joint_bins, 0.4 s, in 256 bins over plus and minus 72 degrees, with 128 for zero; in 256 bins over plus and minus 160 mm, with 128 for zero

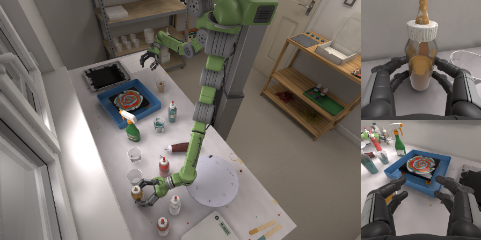R joints 53 -28 54 62 116 -138 42, 401 -267 163, 48 77 -42, 85 -53 0, 60, tips 18 -38 147, 18 38 147, -18 38 147, -18 -38 147. L joints 66 11 22 31 100 -62 -1, 483 612 62, 93 14 -34, 15 -99 0, 44, tips 18 30 146, 18 -30 146, -18 -31 146, -18 32 146. Torso joints 813. Base. Camera 381 953 1030, -13 -62 -77, -99 14 5

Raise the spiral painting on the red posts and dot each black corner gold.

128 128 128 128 128 128 128 122 128 128 128 128 128 128 128 128 128 128 128 128 128 114 145 138 119 125 145 59 128 128 128 128 128 128 128 128 128 128 128 128 128 128 128 128
